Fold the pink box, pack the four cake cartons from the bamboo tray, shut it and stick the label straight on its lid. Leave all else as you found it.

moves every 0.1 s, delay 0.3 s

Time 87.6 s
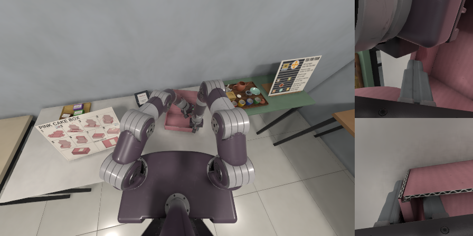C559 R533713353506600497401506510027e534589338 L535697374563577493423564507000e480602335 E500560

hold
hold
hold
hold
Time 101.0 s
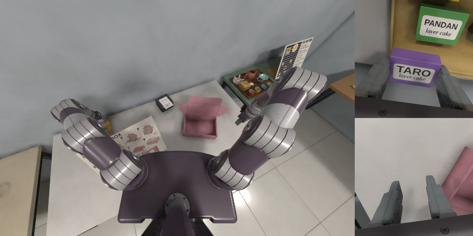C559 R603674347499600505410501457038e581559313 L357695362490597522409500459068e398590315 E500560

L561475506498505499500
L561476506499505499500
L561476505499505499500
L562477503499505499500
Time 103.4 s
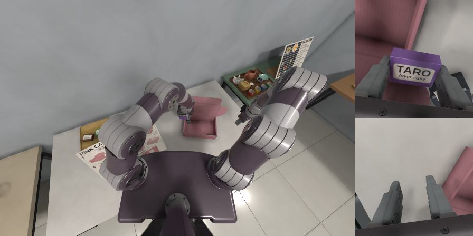C559 R602674347499600505410501457038e580559313 L517681362498597522400497502068e490572314 E500560

L563513488501504498500
L558511488501504498500
L536506492
L513502496
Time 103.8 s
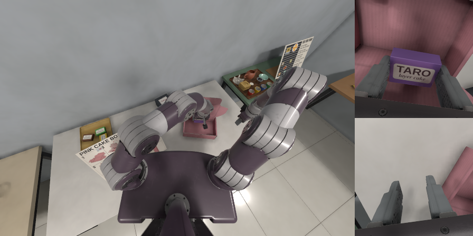C559 R602674347499600505410501457038e580559313 L544687357501597523400499509068e504584311 E500560

hold
hold
hold
hold
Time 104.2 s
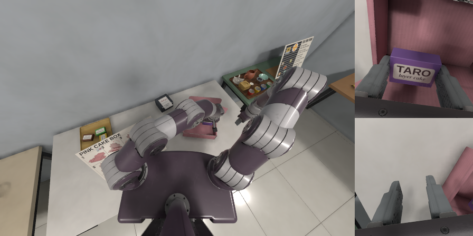C559 R602674347499600505410501457038e580559313 L553689356503597524401500511068e508589309 E500560

hold
L498499499
hold
hold
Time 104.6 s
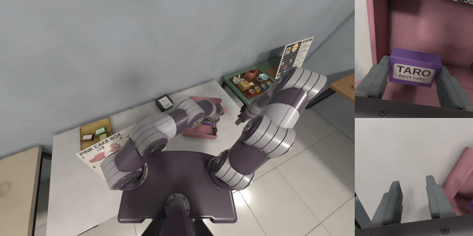C559 R602674347499600505410501457038e580559313 L553689356503597524401500511068e508589309 E500560

hold
L501518507
L502537515500499500500
L501545515
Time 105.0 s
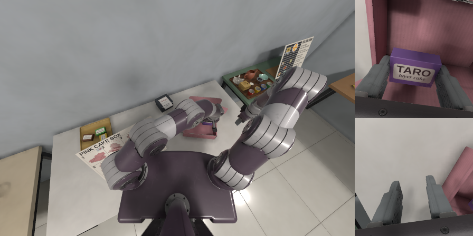C559 R602674347499600505410501457038e580559313 L553689356503597524401500511068e508589309 E500560

L501541509
L500531503
L500520500501500499516
L499510499
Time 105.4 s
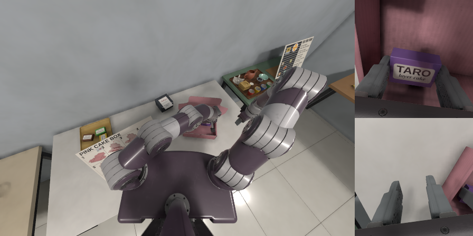C559 R602674347499600505410501457038e580559313 L554706361502597523401499510068e510607313 E500560

L499503499
hold
L499496499
L499481497
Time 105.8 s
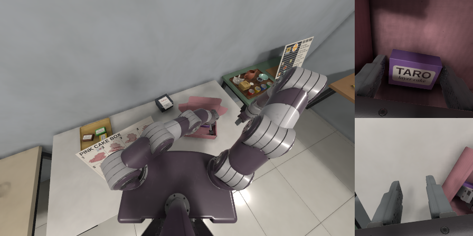C559 R602674347499600505410501457038e580559313 L554712361502597524401500510084e510613314 E500560

L499464494
L498456488
L493458484
L472469492498499502500
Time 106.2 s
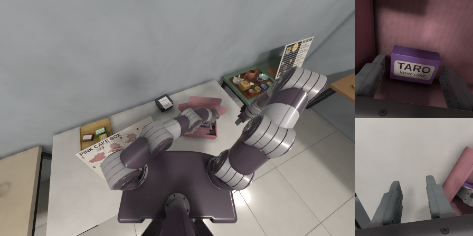C559 R602674347499600505410501457038e580559313 L554704360503597524401500510084e510605313 E500560

L449480503496499504500
L438485509495499504500
L436486509494498504500
L435486507495498503500
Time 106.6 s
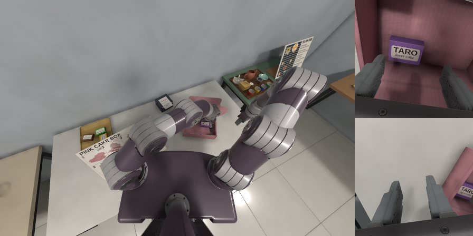C559 R602674348498600505410501457038e580559313 L543691358501598522400498510084e504588313 E500560

L436485504495498502500
L436485502495498502500
L436486502496498502500
L436486500496498501500
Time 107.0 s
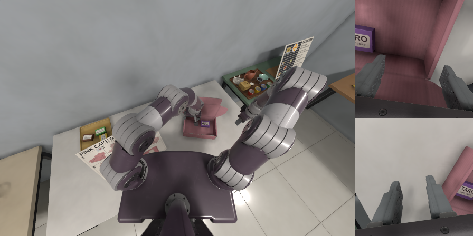C559 R602674347499600505410501457038e580559313 L517685361497599515400496508084e490576317 E500560

L436485498496498500500
L436486496496498499500
L436486496496498499500
L436488495496498499500
